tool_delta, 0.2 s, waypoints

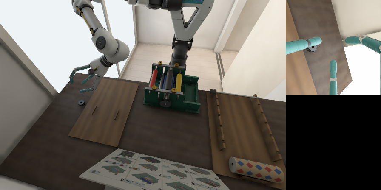R -347 480 468, -80 60 -10, -42 -42 81, 57, tips 0 -35 200, 30 17 200, -30 17 199. Base. Camera 644, -3 77 63, 100 4 0

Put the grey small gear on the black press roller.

R467486567502499497499t500500500i500500500m501500500 B500500500
